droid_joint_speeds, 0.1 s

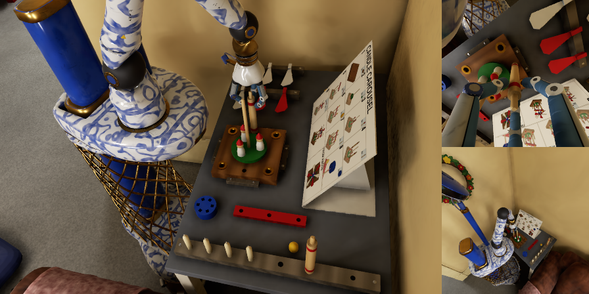R joints -1 20 40 133 -23 34 12, 317 196 944, 0 0 -100, 69 73 0, 28, tips 0 -22 146, 18 11 147, -19 11 147. Torso joints 579. Base. Camera 758 -490 1694, -43 49 -75, 84 52 -14

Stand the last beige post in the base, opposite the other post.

[0.29, -0.34, 0.29, -0.08, 0.44, 0.33, -0.39, 0.64, 0.000, -0.014, 0.000, 0.013, 0.008, 0.000, 0.000, 0.000, 0.000, 0.000, 0.000, 0.000, 0.00]
